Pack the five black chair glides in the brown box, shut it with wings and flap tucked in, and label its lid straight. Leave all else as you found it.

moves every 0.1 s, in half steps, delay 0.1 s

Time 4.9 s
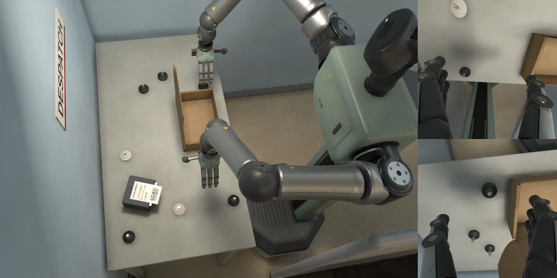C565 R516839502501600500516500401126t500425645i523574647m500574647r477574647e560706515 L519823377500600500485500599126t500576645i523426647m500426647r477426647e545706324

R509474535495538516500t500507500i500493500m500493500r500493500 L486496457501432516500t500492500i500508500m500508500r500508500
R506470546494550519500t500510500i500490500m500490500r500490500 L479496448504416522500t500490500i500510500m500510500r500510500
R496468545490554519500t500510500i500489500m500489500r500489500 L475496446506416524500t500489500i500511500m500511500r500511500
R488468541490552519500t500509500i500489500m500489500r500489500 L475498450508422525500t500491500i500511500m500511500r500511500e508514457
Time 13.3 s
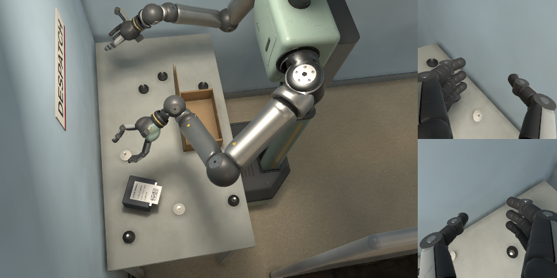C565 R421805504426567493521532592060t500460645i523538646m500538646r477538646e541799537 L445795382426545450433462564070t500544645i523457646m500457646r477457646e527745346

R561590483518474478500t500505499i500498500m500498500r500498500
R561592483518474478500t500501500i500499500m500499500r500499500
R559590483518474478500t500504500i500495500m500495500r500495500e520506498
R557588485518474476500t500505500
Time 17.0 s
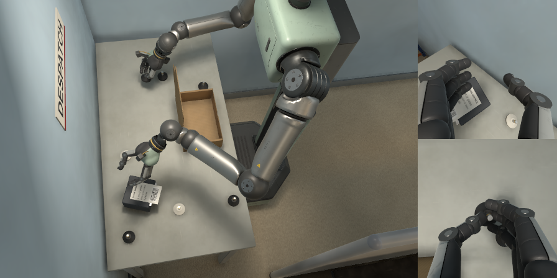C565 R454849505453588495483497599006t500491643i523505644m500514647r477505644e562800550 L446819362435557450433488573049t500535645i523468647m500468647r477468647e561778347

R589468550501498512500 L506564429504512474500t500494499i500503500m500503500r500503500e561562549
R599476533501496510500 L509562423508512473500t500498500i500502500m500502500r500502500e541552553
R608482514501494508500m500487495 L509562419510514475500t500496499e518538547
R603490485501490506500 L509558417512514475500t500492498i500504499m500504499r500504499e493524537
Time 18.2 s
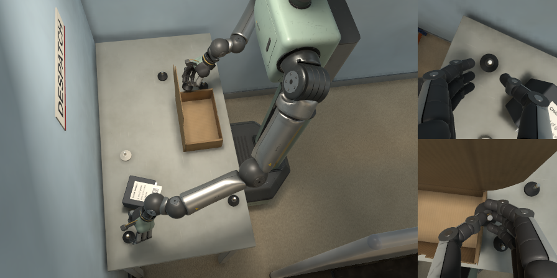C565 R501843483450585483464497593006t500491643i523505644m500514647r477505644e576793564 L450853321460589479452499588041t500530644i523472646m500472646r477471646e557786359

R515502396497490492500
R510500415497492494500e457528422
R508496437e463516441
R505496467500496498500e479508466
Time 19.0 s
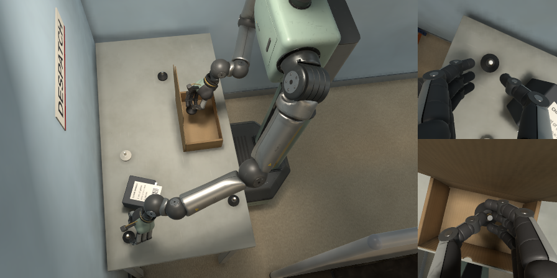C565 R504844456456587478456500590006t500490643i523505644m500514647r477505644e564803540 L450853320460589479453500588041t500530644i523472646m500472646r477471646e557786359

hold
R500500502t500506497m500489495
R501500506t500504498m500490496 L498496500
Rt500503499i500501501m500491497r500501501
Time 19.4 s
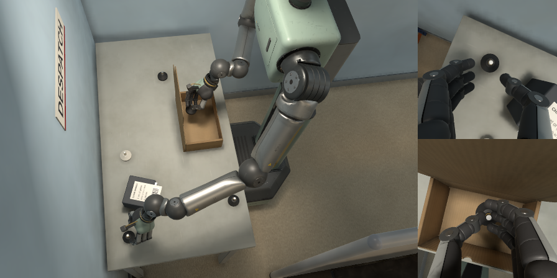C565 R504844456456587478456500590006t500489645i523505644m500513647r477505644e564803540 L450853320460589479453500588041t500530644i523472646m500472646r477471646e557786359

Ri500502501m500492497r500502501
Rt500503499
Rt500503499
R500504502t500502499m500493498 L500500502t500499500i500502500m500502500r500502500
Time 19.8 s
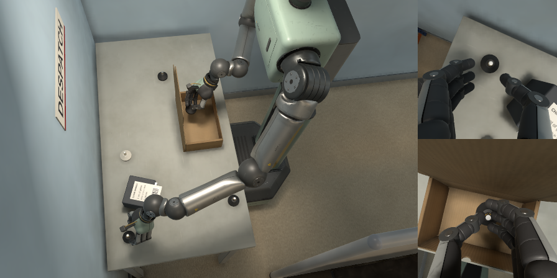C565 R504844457456587478456500590007t500488645i523506645m500513647r477506645e565803540 L450853320460589479453500588041t500530644i523472646m500472646r477471646e556786359

R496518500i500501501m500494498r500501501 L494510503t500496500i500505500m500505500r500504500
R492536501e543498504 L488520503
R488556501m500493498e552498501 L484530499i500505500m500505500r500504500
R488568503m500494498e552498493 L482536498t500496500i500505500m500505500r500504500
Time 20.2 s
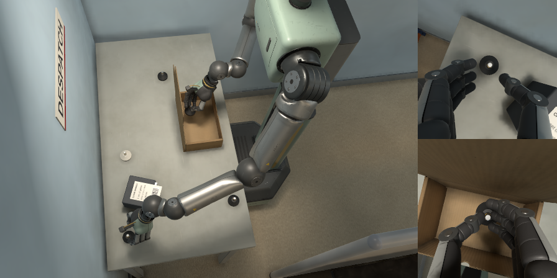C565 R503848457456587478456500590007t500488645i523507646m500512647r477507646e570803541 L448856320460589479453499588035t500528644i523475646m500475646r477474646e554785359

R492564503e539498488 L482534498i500505500m500505500r500504500
R496552502498500502500m500495498e525498490 L486526499t500496500i500505500m500505500r500504500
R500540502t500502499i500501500r500501500e515500493 L492520499i500505500m500505500r500504500
R502528502m500497499e509500493 L496516498t500497500i500505500m500505500r500504500
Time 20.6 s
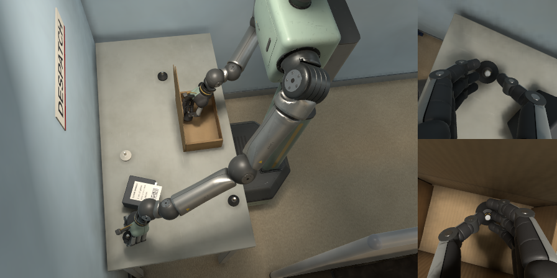C565 R501862457456587478456500590007t500487645i523508646m500512647r477508646e578802539 L444863319460589479453499588026t500524644i523480646m500480646r477478646e547782360

R502514502t500501500i500501500m500499500r500501500e504500496 L498506500t500497500i500505500m500505500r500504500
R502508502t500499500m500501500 Lt500497501i500505500m500505500r500504500
Lt500497501i500505500m500505500r500504500
Rt500499500i500501500m500501500r500501500 Lt500496500i500505500m500505500r500504500
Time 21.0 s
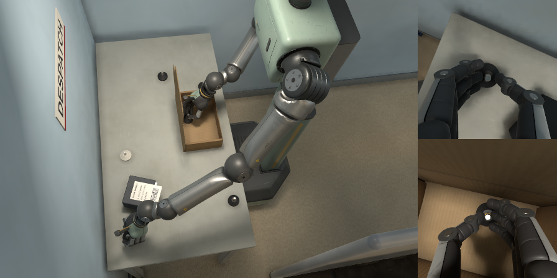C565 R501867457456587478456500590009t500487645i523508646m500513648r477508646e580802538 L443866319460589479453499588017t500521645i523486646m500486646r477483646e544781361

Rt500499500i500502500m500501500r500502500 Lt500495500r500504500
R502492502t500496500i500504500m500503500r500504500 Lt500495500r500504500
R502472502t500493499i500508500m500506499r500508500 L502490502t500495500r500504500
R502450504t500493499i500510500m500506499r500510500 L502482502t500500501r500501500
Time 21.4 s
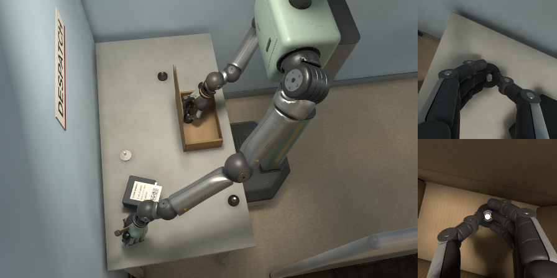C565 R501865457456587478456500590013t500485645i523511646m500515648r477511646e579802539 L443866319460589479453499588009t500517645i523490646m500490647r477487646e544781361

R509432513498498500500 L502466504498502500500t500496498i500502499m500503498r500501499
R517424531494498503500t500499500i500502500m500499500r500502500e500488546 L507450509496504500500t500492496i500505498m500506497r500503498
R523426558492496505500t500498500i500503500m500502500r500503500e525474574 L524434524494508503500t500488494i500506497m500508497r500504498
R525438582490496505500t500495500i500505500m500505500r500505500e548456592 L546428540491512507500i500505498
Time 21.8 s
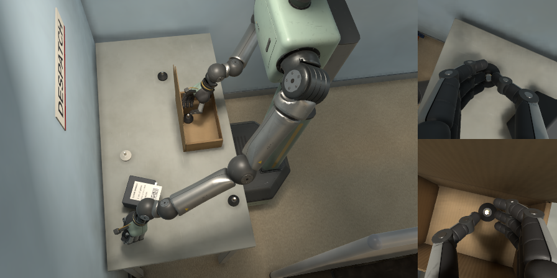C565 R503851461455586475454502589022t500479645i523518646m500519647r477518646e581799549 L444858320459589478454501589007t500514644i523493645m500490646r477490645e552784359

R515452595490498505500t500491500i500509500m500509499r500509500e559442599 L563436555489514507500t500491496m500509497r500503499
R501466604492500505500t500491500i500509500m500509500r500509500e545434598 L574448564491514507500t500493498m500511496
R483482604496502502500e516436591 L578462567493514507500i500501500e602520497
R469494601498504500500e487444581 L580472567493514507500m500512495r500501500e602512497
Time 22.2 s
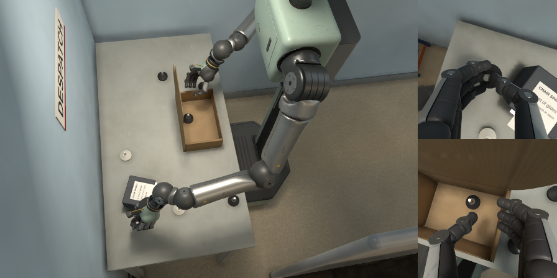C565 R505842479453583470453505588035t500473645i523525646m500526646r477525646e590789565 L456846330453585476462506592006t500512643i523497644m500488647r477493644e570790358

R456506596498506498500e468454567 L580478567494512505500i500501500e600506499
R446516589500508498500e458468550 L582482569494512505500e596498499
R435522582502512496500 L584484569494512505500e596488495
R430528573505514493500 L585488571496512502500e592480492
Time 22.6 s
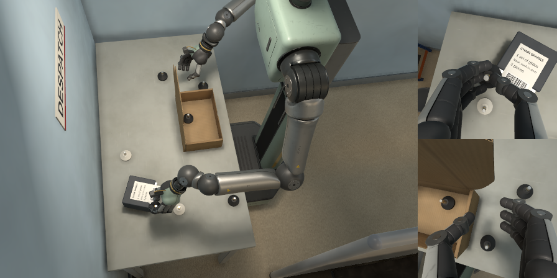C565 R495842500452583471457506590042t500470645i523529646m500529647r477529646e584779580 L473841345448582476471509595006t500512644i523497644m500489647r477493644e592791358

R427536561509516493500 L583490573496512502500
R430538546511516493500 L579492573498512502500t500493497i500501500m500513495r500501500
R447532531509514491500 L575496576498512502500
R465522517507512493500 L571498580498512500500e554460479
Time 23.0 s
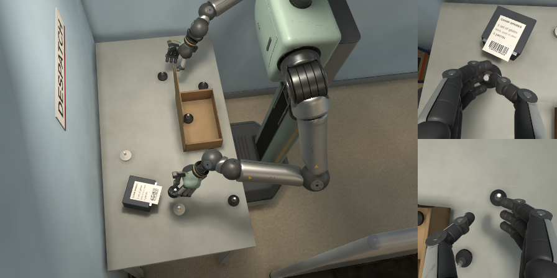C565 R480850514453586481468503595042t500470645i523529646m500529647r477529646e573782579 L491839361444580479480512597006t500512644i523498644m500489647r477494644e611785356

R485510509506506497500 L568500586500514500500
L560500591502514500500
R502498500 L553504596502512498500
L541506599502510498500
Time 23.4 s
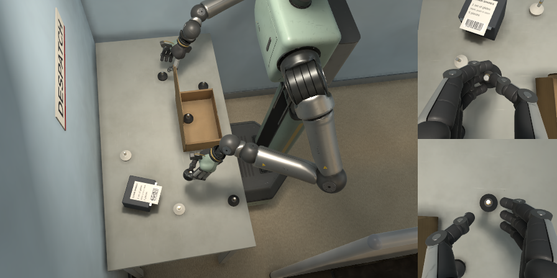C565 R475853516455588487473500596042t500470645i523529646m500529647r477529646e569785576 L505839380442580485490512599005t500512644i523498644m500489647r477494644e621778353

L529506604504510498500
L517506603506510495500
L507508606506510495500m500514494
L500508608506508495500e461560580
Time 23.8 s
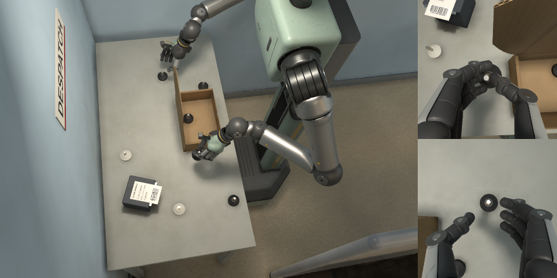C565 R475853516455588487473500596042t500470645i523529646m500529647r477529646e569785576 L512841405444582493499508600005t500512644i523498644m500489647r477494644e618789367

L491506605507508493500e451556583
L485504606507508493500e448552589
L483504602506506495500e446544591
L482502596506506495500e447532585
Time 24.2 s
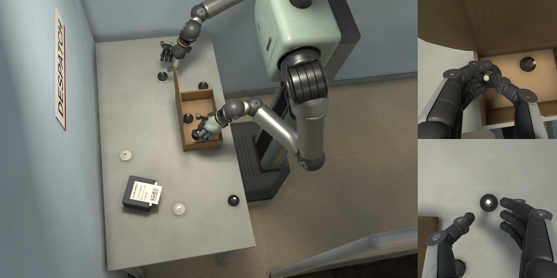C565 R475853516455588487473500596042t500470645i523529646m500529647r477529646e569785576 L510843425447585499504504600005t500512644i523498644m500489647r477494644e611798380

L488498571e460520564
L494498547504502498500
L498498522
hold
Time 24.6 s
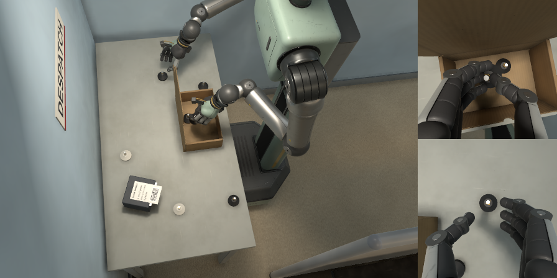C565 R475853517455588487473500596042t500470645i523529646m500529647r477529646e569785576 L507843443449586503507500600005t500512644i523498644m500489647r477494644e601803396

hold
hold
R502498500
hold
L504500496
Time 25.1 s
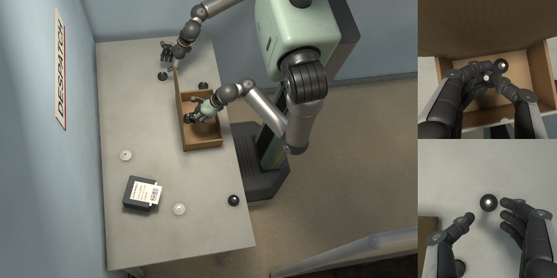C565 R475853516455588487473500596042t500470645i523529646m500529647r477529646e569785576 L507843443449586504507500600005t500512644i523498644m500489647r477494644e601803396

R504498498
Lt500494498m500515493
hold
R502498498
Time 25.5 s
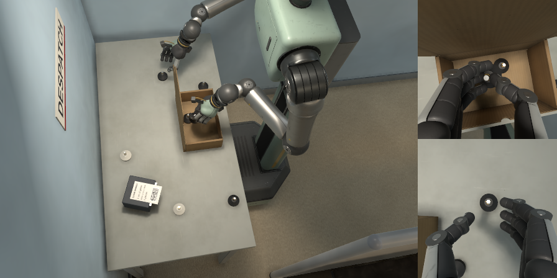C565 R475853516455588487473500596042t500470645i523529646m500529647r477529646e569785576 L507843442449586504507500600005t500512644i523498644m500489647r477494644e602803395

hold
R500498498 L502498498
R498498498 L498498496 B498500500
R494498497 L494500497 B496500500
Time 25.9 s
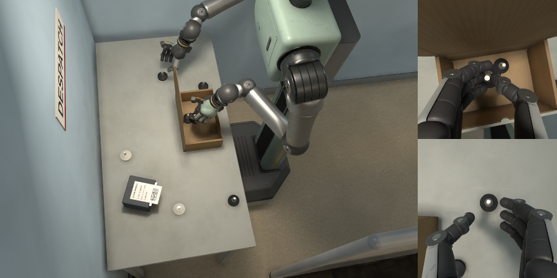C565 R475853516455588487473500596042t500470645i523529646m500529647r477529646e569786576 L507843442449586504507500600005t500513644i523498644m500490647r477494644e602803395

R490496497 L492500497 B493500500
R488496497 L488498497 B491500500
R484498497 L484498497 B490501500
R480498496 L480498496 B489501500
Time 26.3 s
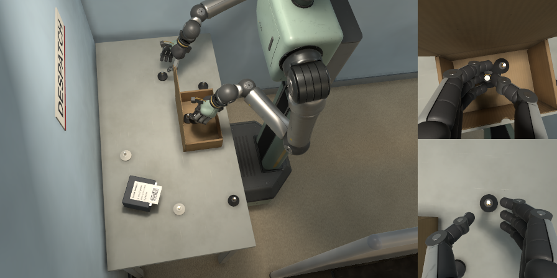C565 R475853516455588487473500596042t500470645i523529646m500529647r477529646e570787574 L507843443449586504507500600005t500513644i523498644m500490647r477494644e604803396

R475498494e475508490 L475498494 B487500500
R475498494e473506490 L473498494 B486500500
R474498496e475508488 L474498496 B485501500
R473498494e474508484 L474498496 B485501499
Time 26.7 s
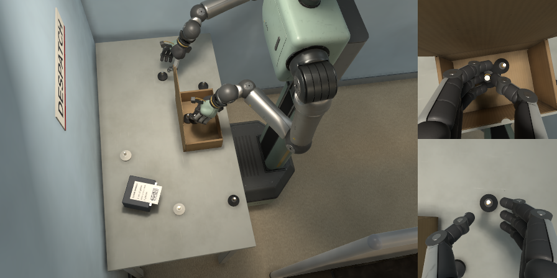C565 R475853516455588487473500596042t500469645i523529646m500529647r477529646e571789573 L507843442449586503507500600005t500513644i523498644m500490647r477494644e606804398

R473498492 L473498494 B484500499
R471496495 L471498495 B484500500
R471498495 L471498495 B484501500
R471498495 L473498494 B485501500
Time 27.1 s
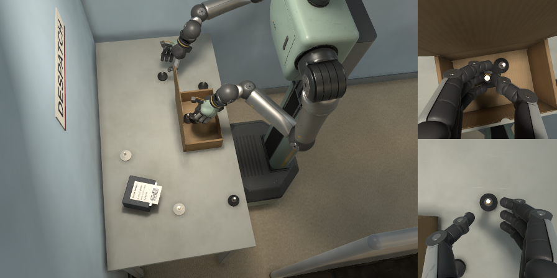C565 R475853517455588487473500596042t500469645i523529646m500529647r477529646e572790571 L507843443449586504507500600005t500513644i523498644m500490647r477494644e609804401

R473498494 L475498494 B486501500
R475498494 L476498496 B487500500
R480498496 L478498496 B488500500
R482498498 L482500496 B489500500
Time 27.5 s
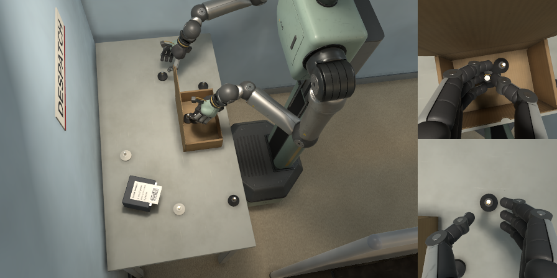C565 R475853516455588487473500596042t500469645i523529646m500529647r477529646e574791568 L507843443449586504507500600005t500513644i523498644m500490647r477494644e613805405

R484496497 L486498497 B491501500
R490496495 L490498497 B493500500
R492498497 L492498497 B494500500
R496500498
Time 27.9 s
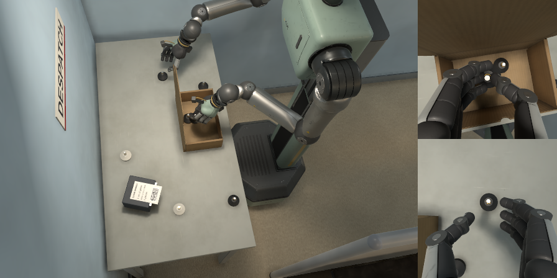C565 R476853517455588487473500596042t500469645i523529646m500529647r477529646e575792567 L507843443449586504507500600005t500513644i523498644m500490647r477494644e615805408

L500498498
hold
R500498498
hold
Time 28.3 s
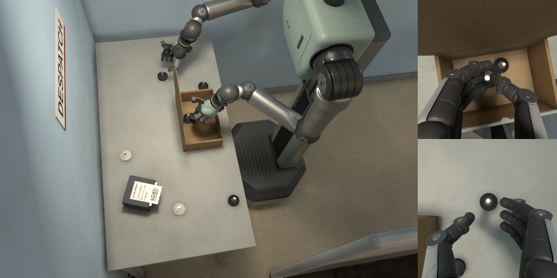C565 R476853517455588487473500596042t500469645i523529646m500529647r477529646e575792567 L507843443449586504507500600005t500513644i523498644m500490647r477494644e616805408

L504498500
hold
hold
hold
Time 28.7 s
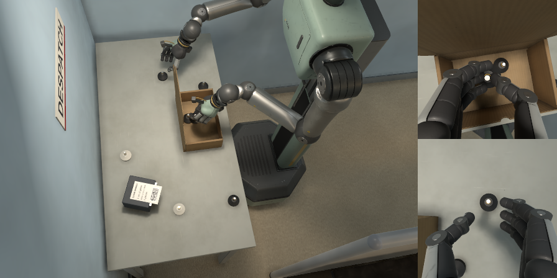C565 R475853517455588487473500596042t500469645i523529646m500529647r477529646e575792567 L507843443449586504507500600005t500513644i523498644m500490647r477494644e616805408

R496510496t500501500i500499500m500498500r500499500 L496516496
R490524495t500505500i500496500m500495500r500496500 L489534493
R484536495 L485554493
R480542496i500496500m500495500r500496500 L485566491
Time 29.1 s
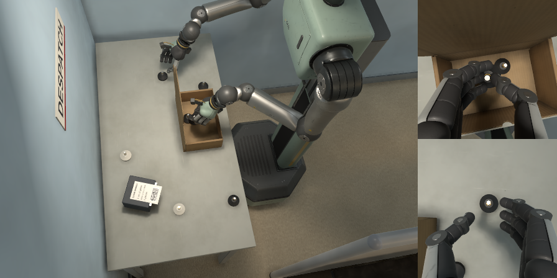C565 R474856516455588487473500596040t500470645i523528646m500527647r477528646e574792566 L506847442449586504507500600005t500513644i523498644m500490647r477494644e618805412

R481538494t500505500i500496500m500495500r500496500 L491562495
R485532493t500504500i500496500m500495500r500496500 L496550496
R490524495t500504500i500496500m500495500r500496500 L500538496
R494518497t500504500i500496500m500495500r500496500 L502528498t500495498m500511495e498500502
